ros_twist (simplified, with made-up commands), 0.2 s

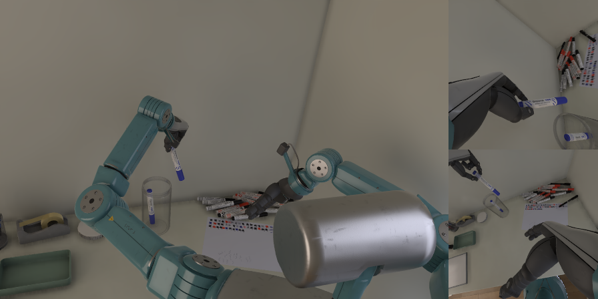R 380 260 332, -68 49 -55, 71 24 -66, 96, tips 15 -18 120, 21 112 121, 4 112 122. L 536 592 317, 13 27 -95, -99 12 -10, 6, tips 16 -33 124, 15 -62 125, 7 -45 64. Camera -356 25 994, 77 34 -54, 46 -88 11

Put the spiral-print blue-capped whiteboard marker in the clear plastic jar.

right_twist: {linear: {x: 0.061, y: 0.093, z: -0.236}, angular: {x: 0.57, y: -1.06, z: 0.73}}
right_gripper: {position: 0.096}
right_thumb: {thumb_x: 0.000, thumb_y: 0.000, thumb_z: 0.000}
right_index: {index_x: 0.000, index_y: 0.000, index_z: 0.000}
right_middle: {middle_x: 0.000, middle_y: 0.000, middle_z: 0.000}
left_twist: {linear: {x: -0.094, y: 0.133, z: -0.026}, angular: {x: 0.49, y: 0.18, z: -0.38}}
left_gripper: {position: 0.000}
left_thumb: {thumb_x: 0.000, thumb_y: 0.000, thumb_z: 0.000}
left_index: {index_x: 0.000, index_y: 0.000, index_z: 0.000}
left_middle: {middle_x: 0.000, middle_y: 0.000, middle_z: 0.000}
